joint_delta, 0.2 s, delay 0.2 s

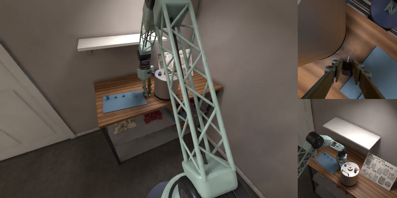R joints 9 43 97 -5 46 -31, 799 -145 30, -10 -4 -99, -43 90 0, 34. Torso joints 20. Camera 57 176 658, 69 -31 -66, -41 -91 0

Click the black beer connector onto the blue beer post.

R501499503499498500481
